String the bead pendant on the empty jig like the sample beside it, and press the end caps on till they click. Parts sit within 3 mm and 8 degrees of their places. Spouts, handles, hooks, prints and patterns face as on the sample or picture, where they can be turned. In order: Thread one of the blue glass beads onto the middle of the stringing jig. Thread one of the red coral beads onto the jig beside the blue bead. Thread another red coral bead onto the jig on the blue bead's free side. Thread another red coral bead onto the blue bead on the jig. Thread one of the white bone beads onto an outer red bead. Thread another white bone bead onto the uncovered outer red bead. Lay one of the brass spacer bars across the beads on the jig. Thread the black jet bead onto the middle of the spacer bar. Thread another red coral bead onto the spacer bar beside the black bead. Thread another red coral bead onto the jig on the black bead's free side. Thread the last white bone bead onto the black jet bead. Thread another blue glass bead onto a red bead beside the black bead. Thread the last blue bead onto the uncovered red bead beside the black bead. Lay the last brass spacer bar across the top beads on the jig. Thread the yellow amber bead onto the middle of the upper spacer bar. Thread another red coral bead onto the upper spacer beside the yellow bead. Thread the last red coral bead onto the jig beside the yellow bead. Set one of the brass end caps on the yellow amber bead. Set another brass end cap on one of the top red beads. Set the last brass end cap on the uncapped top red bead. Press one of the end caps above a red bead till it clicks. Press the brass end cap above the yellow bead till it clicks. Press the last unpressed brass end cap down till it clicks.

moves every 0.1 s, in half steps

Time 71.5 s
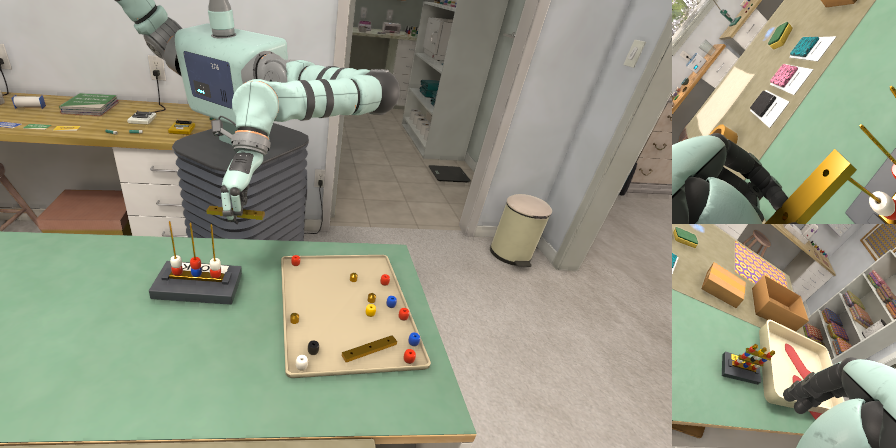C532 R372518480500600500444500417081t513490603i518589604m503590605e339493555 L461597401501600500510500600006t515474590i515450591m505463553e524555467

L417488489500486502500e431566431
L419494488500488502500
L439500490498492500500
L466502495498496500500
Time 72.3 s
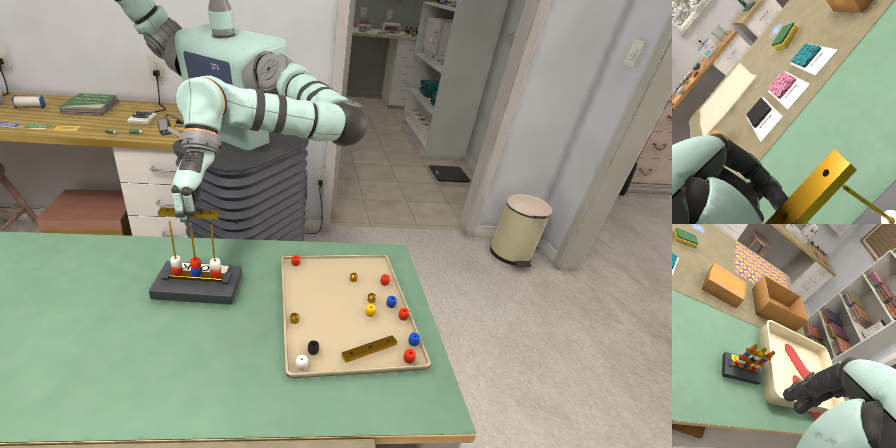C532 R373518480500600500444500417081t513490603i518589604m503590605e339493555 L443597397500600500500500600006t515474590i515450591m505463553e509567454

L500500500498500502500
L502506500496502502500
L502508502
L502508504
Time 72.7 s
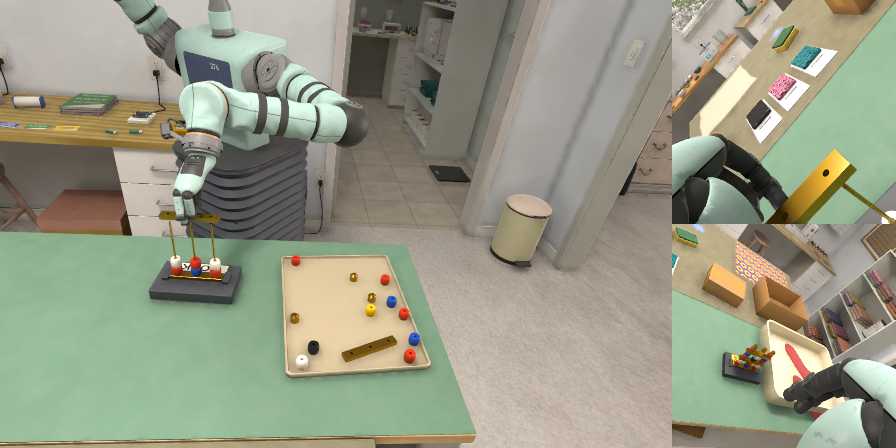C532 R372518480500600500444500417081t513490603i518589604m503590605e339493555 L443599397499600498501502600006t515474590i515450591m505463553e510568455

L500506504
L498504502
L500502502
L500502504
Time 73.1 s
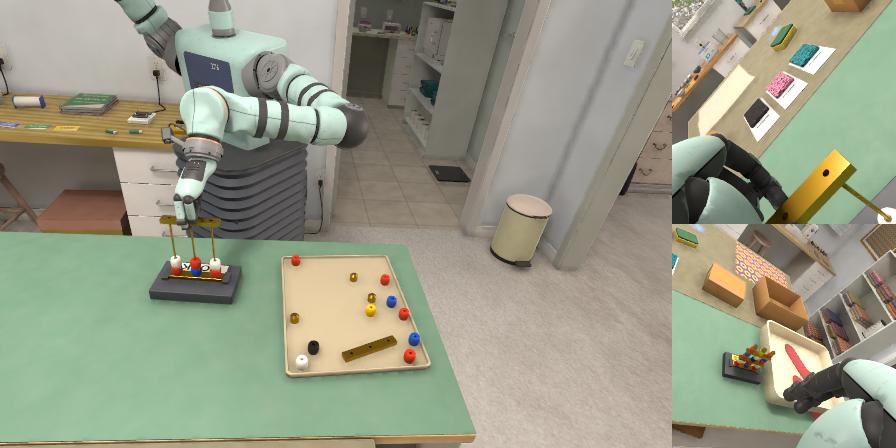C532 R372518480500600500444500417081t513490603i518589604m503590605e339493555 L443601397499600498501502600006t515474590i515450591m505463553e510569455

L500502504
hold
L500498502
hold
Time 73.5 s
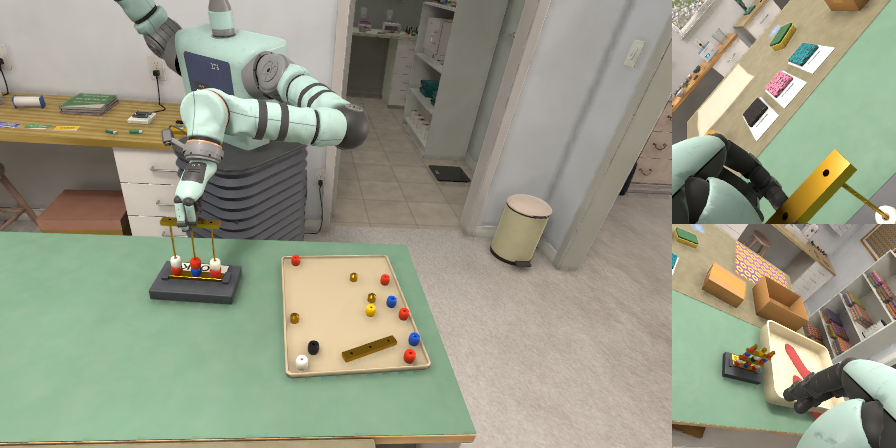C532 R372518480500600500444500417081t513490603i518589604m503590605e339493555 L443602397499600498501502600006t515474590i515450591m505463553e510569455

hold
L500496504
L500498504
L500510504
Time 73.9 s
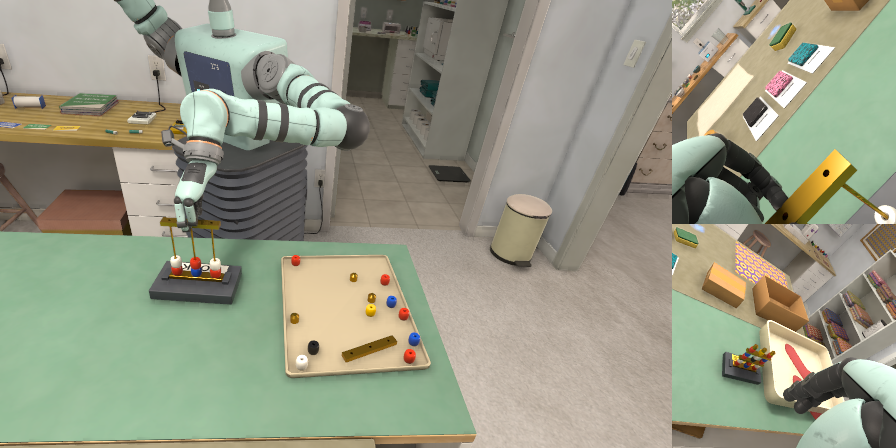C532 R372518480500600500444500417081t513490603i518589604m503590605e339493555 L443602397499600498501502600006t515474590i515450591m506463553e510570455

L500526504
L500540502
L500548502
L500546504
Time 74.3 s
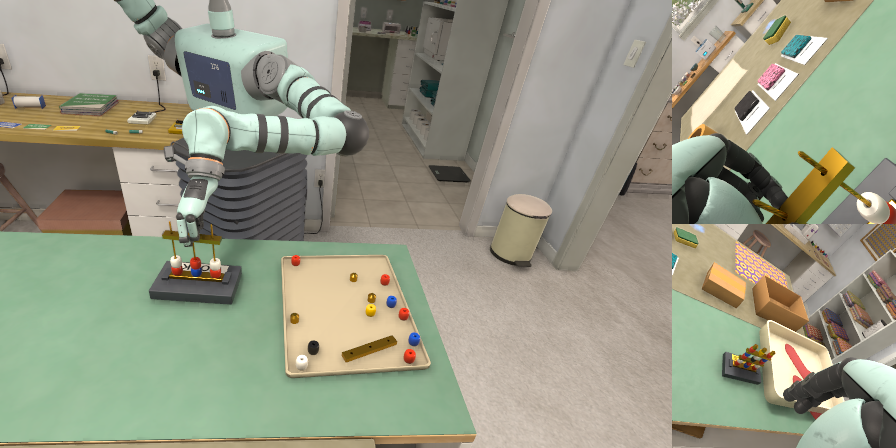C532 R372518480500600500444500417081t513490603i518589604m503590605e339493555 L443611397499600498501502600006t515474590i515450591m505463553e511574456

L500538504t500495499i501505498
L500522502t500498499i501502499
L502506502t500501500i500499500
L500498504t500502500
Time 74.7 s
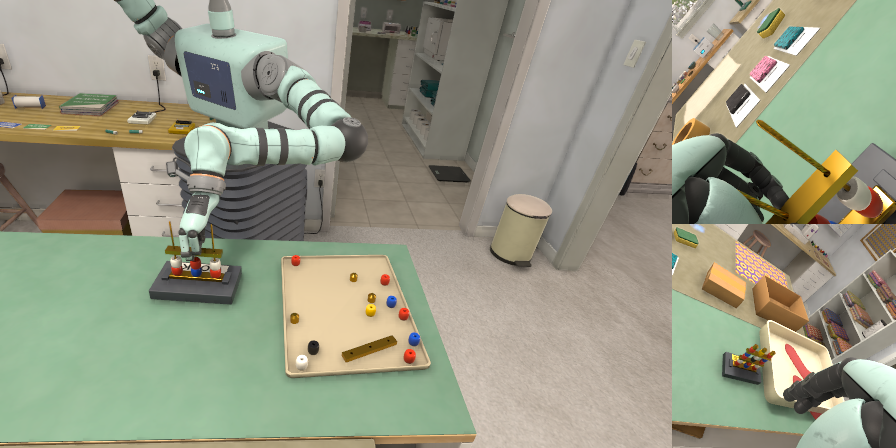C532 R372518480500600500444500417081t513490603i518589604m503590605e339493555 L444617397499600498501502600006t515474590i516449591m505463553e511577456

Lt500503500i499498500
Lt500503501i500497500
L500492502t499504500i499495500
L500476502t499502500i499495500m500501504
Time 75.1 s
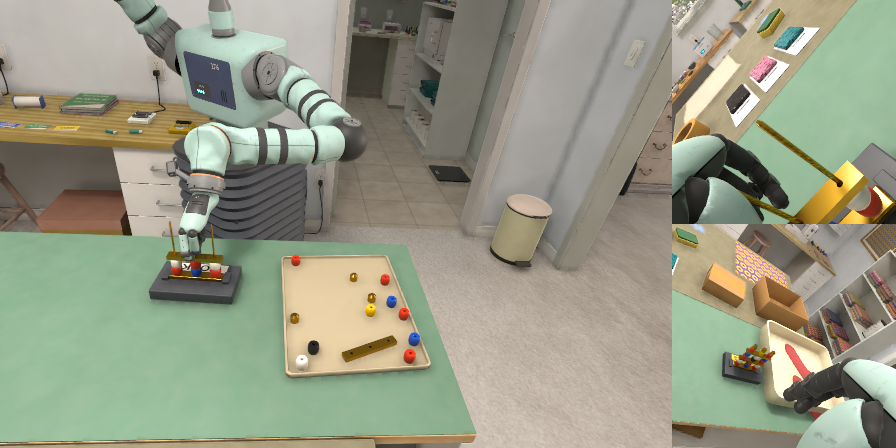C532 R372518480500600500444500417081t513490603i518589604m503590605e339493555 L443617397499600498501502600012t515478591i515446592m505463553e511577456

L500456504m500501506
L500426504m500501506
L500406504m500500505
L500418504m500500504
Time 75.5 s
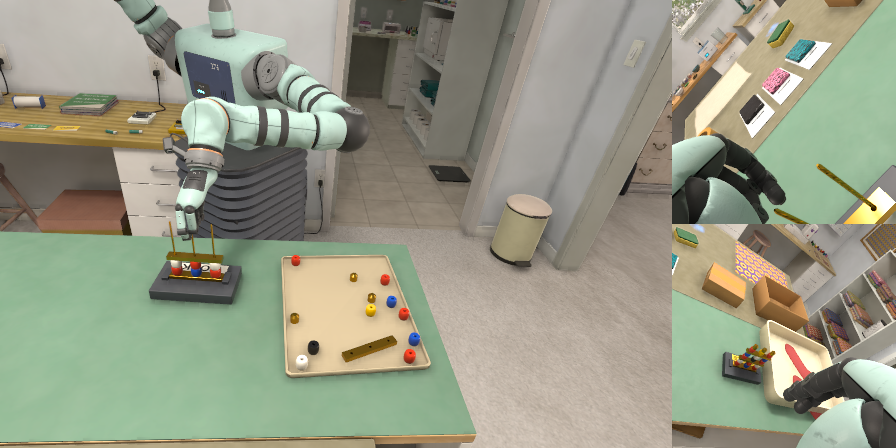C532 R372518480500600500444500417081t513490603i518589604m503590605e339493555 L444603397499600498501502600014t514479590i514442592m505464560e511570455

L500442502
L500468502
hold
hold
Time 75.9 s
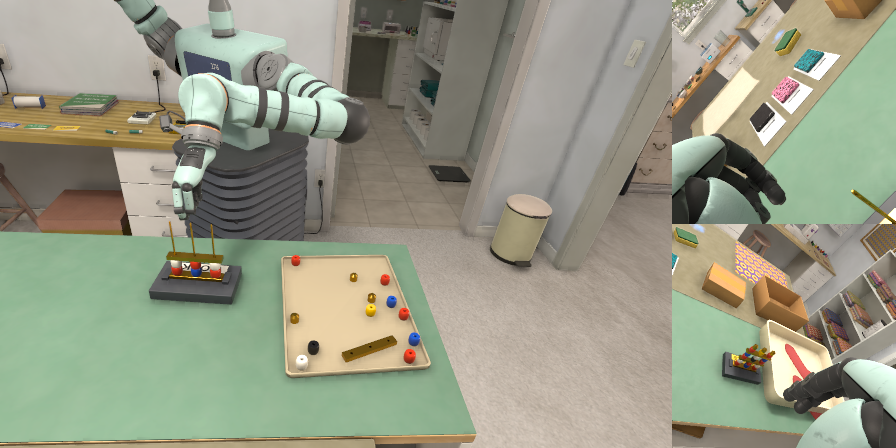C532 R372518480500600500444500417081t513490603i518589604m503590605e339493555 L443595397499600498501502600014t514479590i514442592m505464562e510566454

hold
hold
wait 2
L498496504
hold
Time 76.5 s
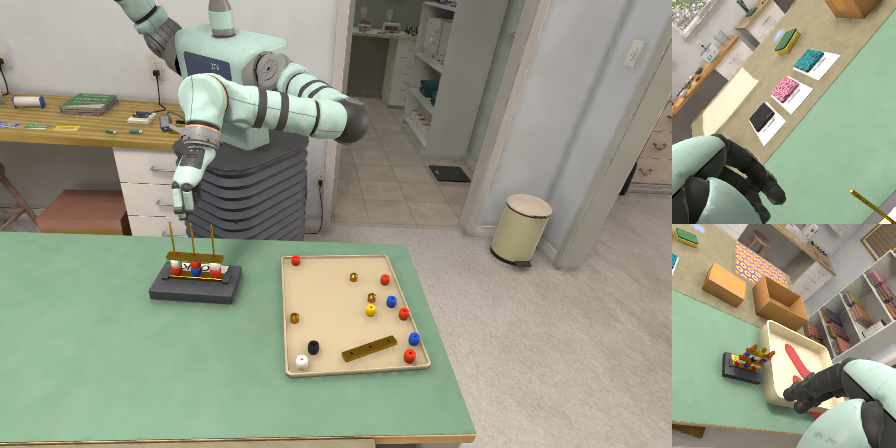C532 R372518480500600500444500417081t513490603i518589604m503590605e339493555 L443595397499600498501502600014t514479590i514442592m505464562e510566454

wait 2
Lt500500501i500499502
Lt501505507i499493508
Lt500516513i498481513
Lt500525512i499475510
Lt500526506i500479504
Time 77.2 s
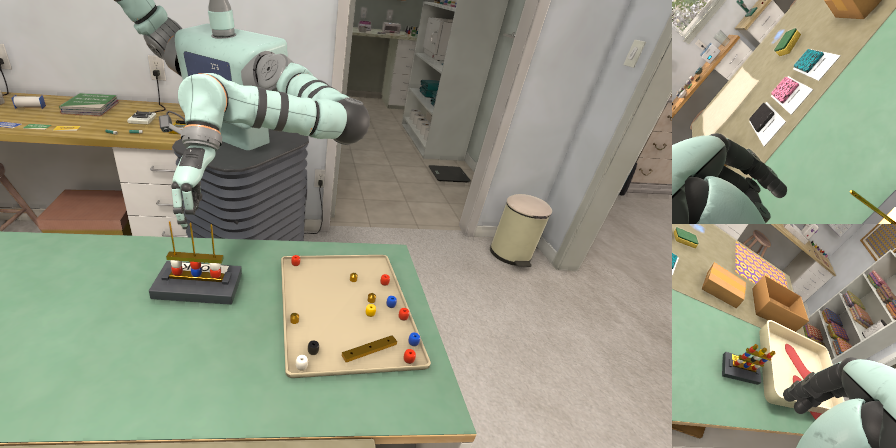C532 R372518480500600500444500417081t513490603i518589604m503590605e339493555 L443595397499600498501502600036t514493602i512424604m505464562e510566454

Lt499518501i501489500
Lt498509499i500494499
hold
Li500498500
hold
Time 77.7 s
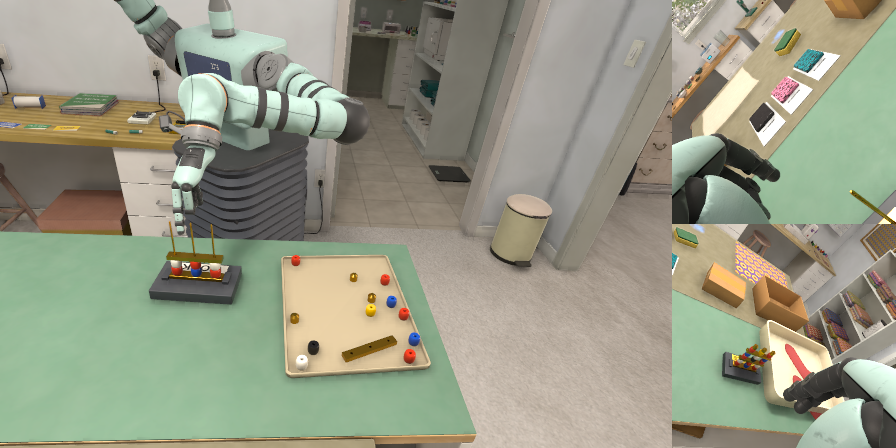C532 R372518480500600500444500417081t513490603i518589604m503590605e339493555 L443595397499600498501502600061t513510603i513411604m505464562e510566454

hold
hold
L515500508498498502500t500490501i500505501
L535506510497494506500t500484501i500510501
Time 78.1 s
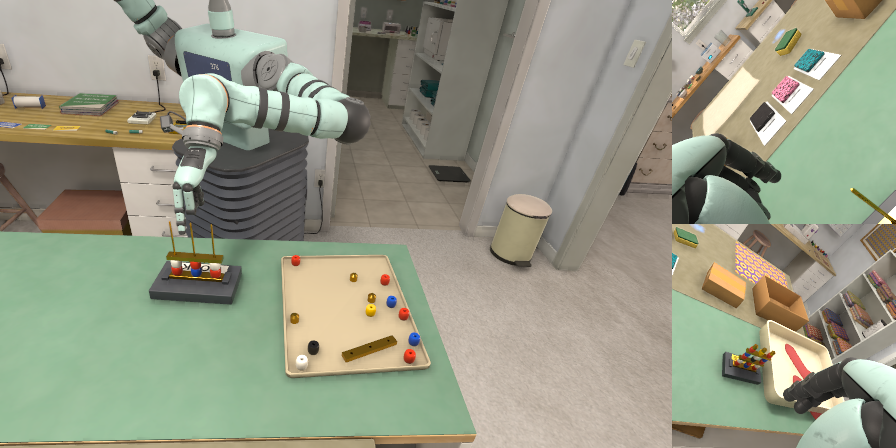C532 R372518479500600500444500417081t513490603i518589604m503590605e339493555 L445596397499600498500502600058t512509604i513413605m505464562e512566455

L564516499497488512500t500485501i500512501e554488542
L586526487494482517500t500487500i500509499
L593528479492476521500t500487500i500509499
L589528477492474523500t500488500i500510500
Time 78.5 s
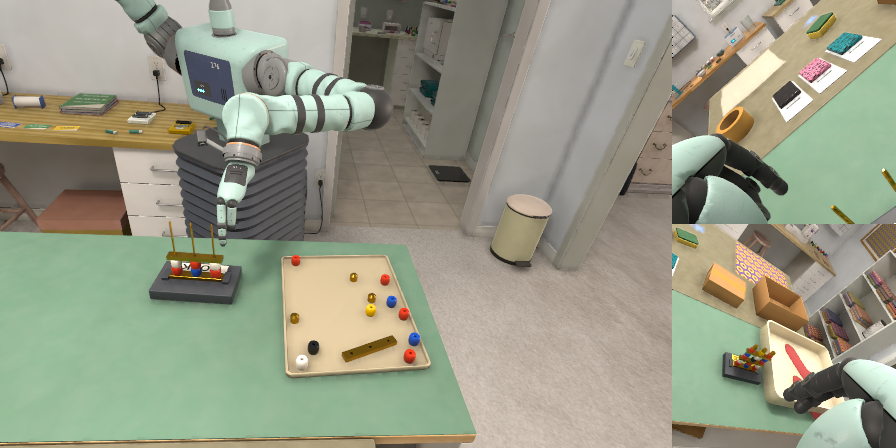C532 R373518480500600500444500417081t513490603i518589604m503590605e338493555 L461601394487599493487506599033t512491604i513427605m505464562e524560466

L579526476492474523500t500495500i500512500
L571526477492474523500t500498500i500505500e527512533
L567526477492474523500t500498500i500505500e527538531
L569524477490474523500i500503500
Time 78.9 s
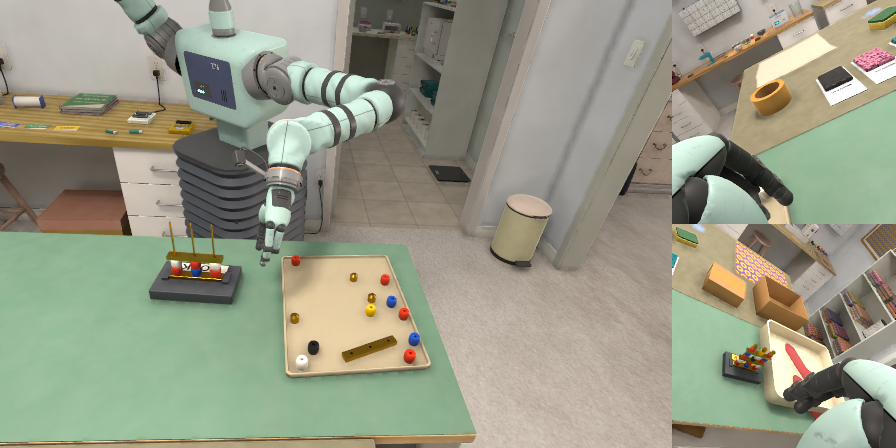C532 R372518480500600500444500417081t513490603i518589604m503590605e338493555 L477607388471594483467507594022t512485604i513437605m505464562e531561474

L569524477490472523500t500499500
L569528475491472525500t501494499i501507499m500500499
L570532469492474523500t500499500i500502500m500499500
L572536461490474523500i500499500
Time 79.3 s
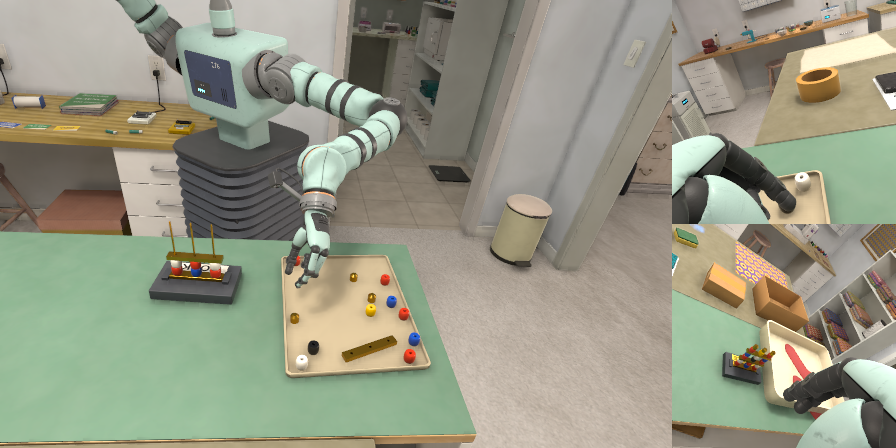C532 R373518480500600500444500417081t513490603i518589604m503590605e338493555 L492614381459586469447505585015t513481604i513442605m506464562e534572479

L571540453492476521500m500500501
L564542448492478517500
L543532456495484514500
L519522470495492508500
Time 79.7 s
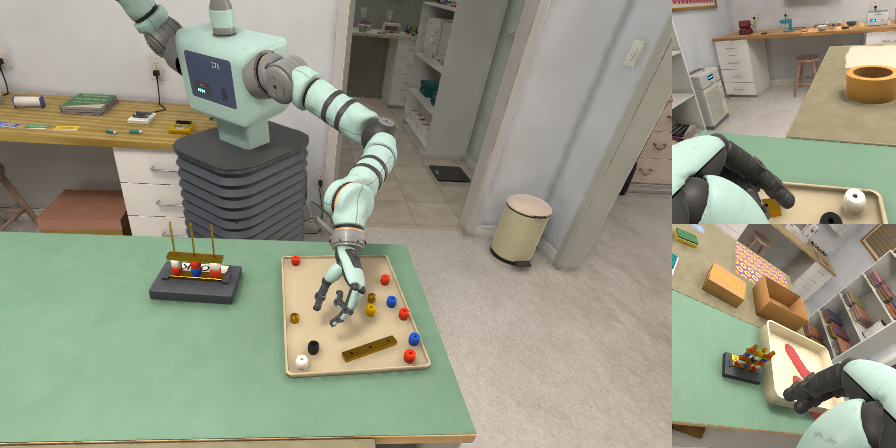C532 R372518479500600500444500417081t513490603i518589604m503590605e338493555 L506623369452577459434500575019t513482604i513439605m506463563e530582477

L506508484498496502500
L500498498
hold
L500496504
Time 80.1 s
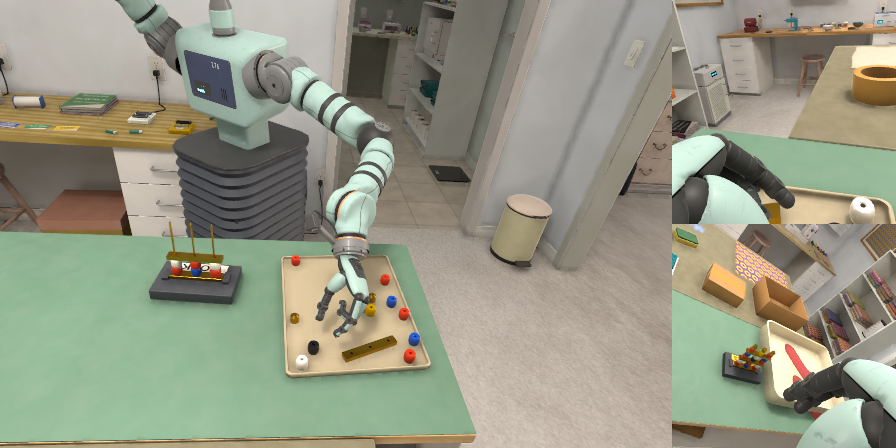C532 R372518480500600500444500417081t513490603i518589604m503590605e338493555 L506624367452577457433500574019t513482604i513439605m506464563e529584476

L498498502
L494502497
L489506493
L481514486
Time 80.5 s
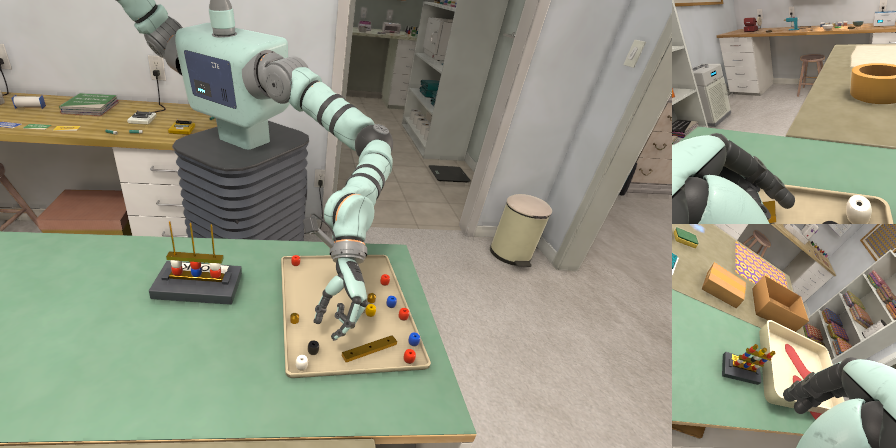C532 R372518480500600500444500417081t513490603i518589604m503590605e338493555 L505626366452577457433500574019t513482604i513439605m506464563e527586475

L476520483
L479522488
L487520493t500497500i500502500
L494512499t500494500i500505500
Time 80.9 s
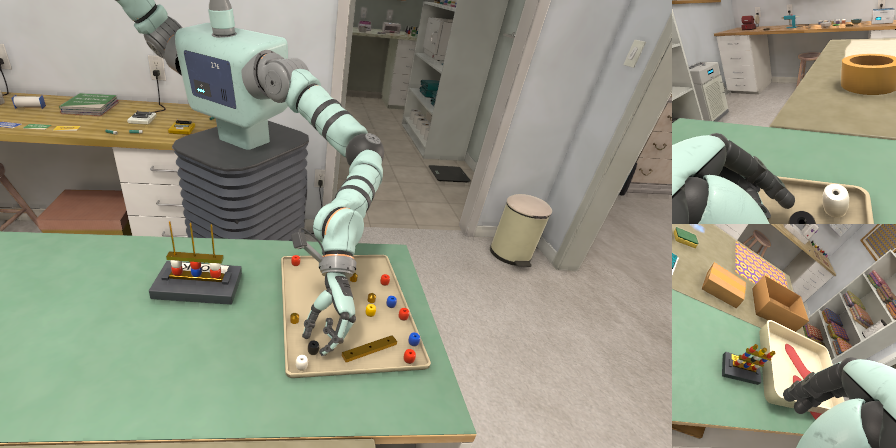C532 R372518479500600500444500417081t513490603i518589604m503590605e338493555 L501631362452577457433500574018t513482604i513439605m506464563e522590471

L498504502
Lt500495500i500505500
Lt500496500i500505500
Lt500496500i500505500
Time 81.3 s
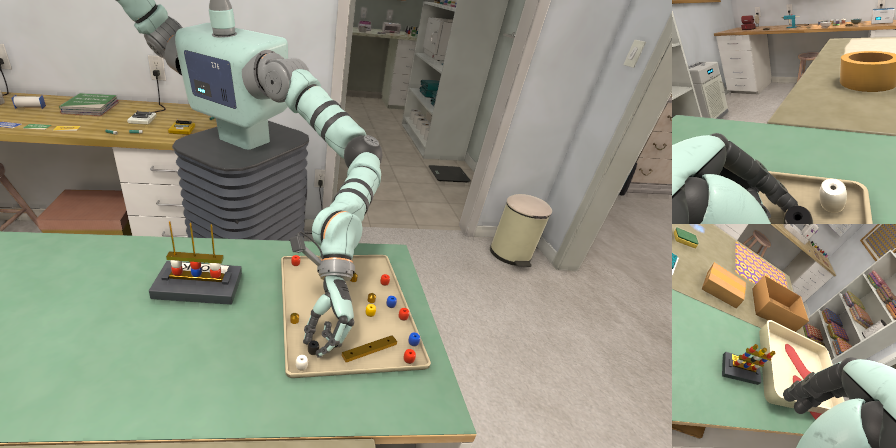C532 R372518480500600500444500417081t513490603i518589604m503590605e338493555 L501632362452577457433500574009t513476605i513445605m506464563e522591471

Lt500496500i500505500
Lt500497499i500503499m500500499
L500494504t501493498i501507498m500500498
L500490504m500500497
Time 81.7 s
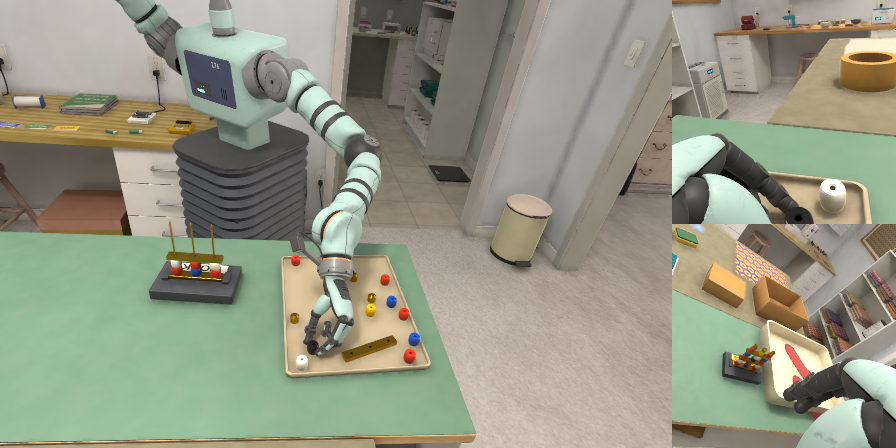C532 R372518480500600500444500417081t513490603i518589604m503590605e338493555 L501632362452577457433500574007t513475605i513447605m506463562e522591471

L500478504t500491498i501508498
L500466504m500500497
L495456514498496500500m500500497
L487450527498492500500t501492498
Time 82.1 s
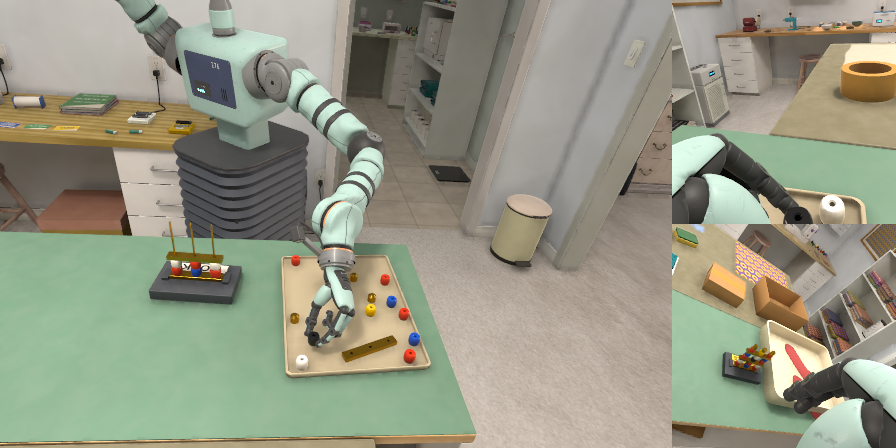C532 R372518479500600500444500417081t513490603i518589604m503590605e338493555 L500626363453576456432500573007t512474605i513447606m506463558e524588472

L471448545500488500500
L454444560500482500500m500500497e522488518
L441446566500476500500e511494509
L435450566502472500500e496504496
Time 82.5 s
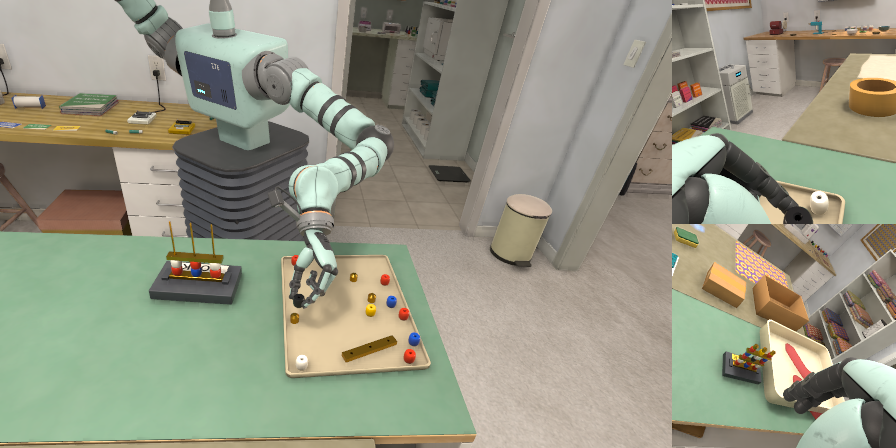C532 R372518480500600500444500417081t513490603i518589604m503590605e338493555 L492615375460576450423501563007t512474605i513447606m506463556e528586476

L433454564502468502500m500499498e482510482
L431460561500466502500e461536472
L434460558500466500500e427578466
L432464555502466500500e387612466
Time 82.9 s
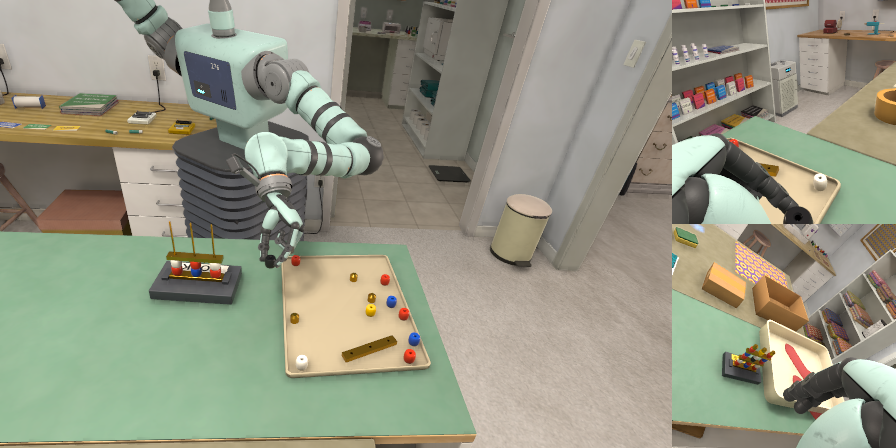C532 R372518480500600500444500417081t513490603i518589604m503590605e338493555 L478606387473576441409500542007t513474605i513447606m506462554e520595472

L428464553500466500500e336628469
L422462552500466498500e287622482
L414462552500468498500e259590499
L408462551500470500500e267544516
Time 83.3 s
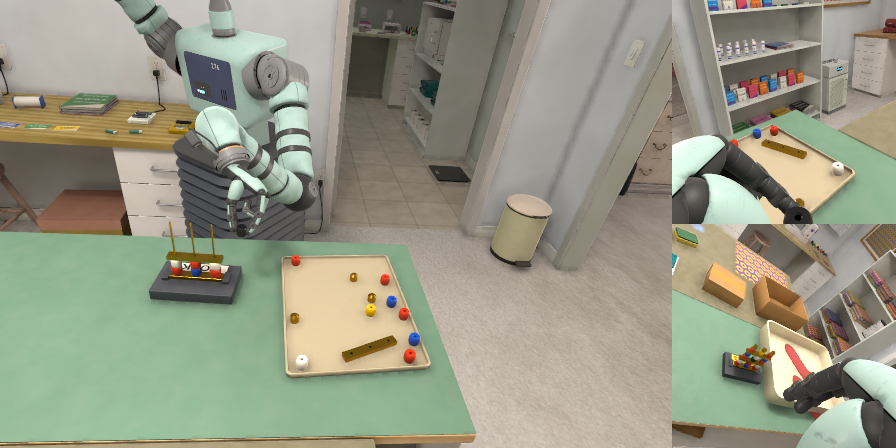C532 R372518479500600500444500417081t513490603i518589604m503590605e339493555 L463599398488576436402500518007t513474605i513447606m506462554e478620469

L409468545502474500500e309506521
L412472535502478498500e355484517
L430480517500484498500e404480510
L456488501500492498500e445482504
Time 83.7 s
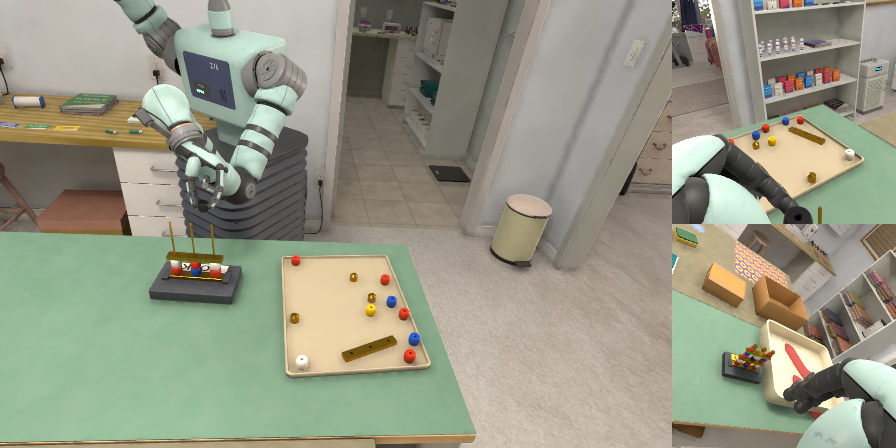C532 R372518480500600500444500417081t513490603i518589604m503590605e339493555 L445593405499576436400500501007t513474605i513447606m506462554e445619473

L478494496
hold
hold
hold
